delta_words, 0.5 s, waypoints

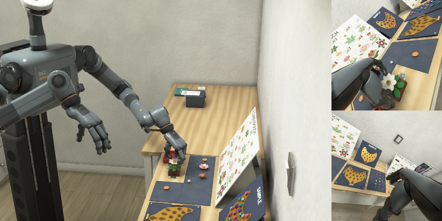R -250 611 1215, 0 100 0, 84 0 -55, 96, tips 17 -13 122, 29 106 123, 6 107 125, -18 107 121. L 27 913 1620, 0 100 1, -77 -1 64, 23, tips 17 -19 108, 26 -72 109, 6 -44 70, -13 -40 62. Base. Camera 967, -1 38 92, 100 2 0

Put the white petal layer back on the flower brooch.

R away 1 L down 12 close 15t500499500i500503499m500500501r500500501 B500500500
